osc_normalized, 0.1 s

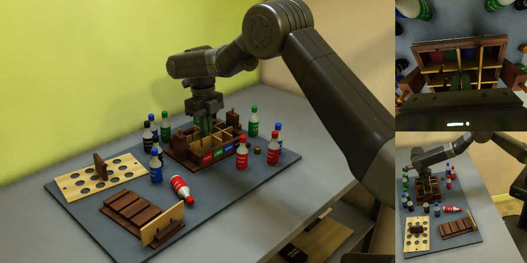R 459 -553 69, -9 9 -99, -72 -69 0, 3. Base. Camera 396 431 621, 8 -87 -48, -100 -8 -2

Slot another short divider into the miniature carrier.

[0.000, 0.000, 0.000, 0.000, 0.000, 0.000, 0.63, 0.000, 0.000, 0.000]
